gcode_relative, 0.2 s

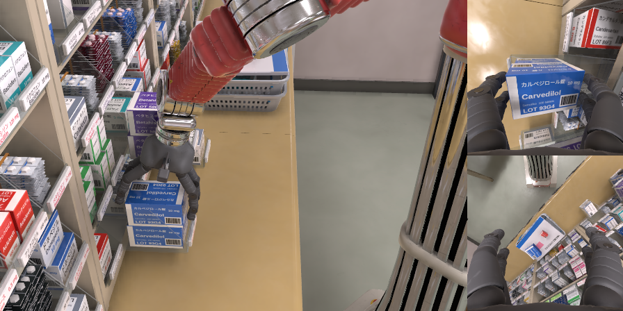R 516 50 642, 0 0 -100, 0 100 0, 126, tips 18 -74 147, 18 74 147, -18 74 147, -18 -74 147. L 339 606 142, 17 19 -97, 68 69 25, 120, tips 18 68 147, 18 -67 147, -18 -68 147, -18 68 147. Camera -354 1009 806, 62 -53 -58, -66 -76 -1

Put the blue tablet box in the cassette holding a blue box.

T2 G91 G1 X-0.3 Y-0.2 Z4.9 A1.6 B-1.7 C0.0 S120.9
